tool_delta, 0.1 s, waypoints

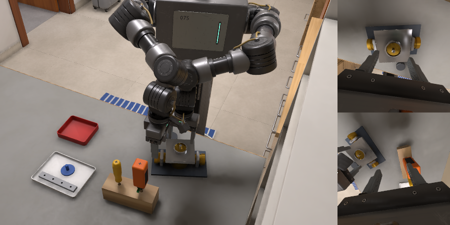R -3 827 718, 0 100 0, -32 0 -95, 64. L 79 941 862, 0 100 0, -96 0 29, 72. Base. Camera 1094, 2 69 73, 100 -3 0

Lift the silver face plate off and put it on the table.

R501500500500499500500 L502499514500501500500 B500500500
